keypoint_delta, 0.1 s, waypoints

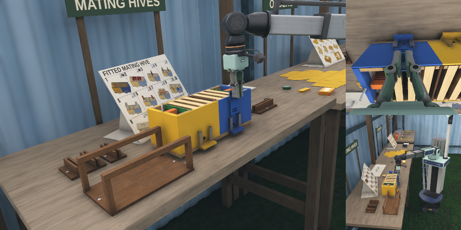R 197 254 951, 2 100 -2, -75 0 -66, 7. Camera 408, -3 31 95, 100 10 0

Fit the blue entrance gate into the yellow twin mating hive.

R501521503494500497505500506
